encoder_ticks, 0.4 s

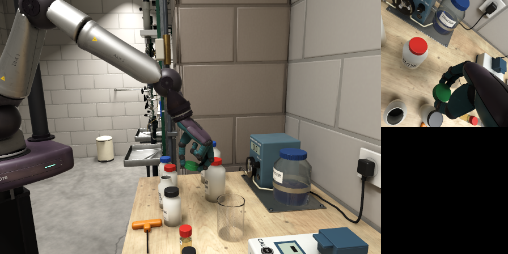R joints -24 36 15 87 -13 35 6, 513 327 159, -20 -15 -97, 78 58 -25, 33, tips 16 23 124, 24 71 126, 6 71 125, -10 43 56, -22 42 51. Torso joints 779. Camera 956 -213 406, -62 76 -20, 77 63 -2
1778,2463,2214,3039,1900,2448,2120,33,16,23,124,24,71,126,6,71,125,-10,43,56,-22,42,51,779

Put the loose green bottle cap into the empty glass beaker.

1734,2508,2089,3014,1860,2249,2246,18,16,34,122,23,66,125,6,66,124,-10,43,56,-21,41,52,779
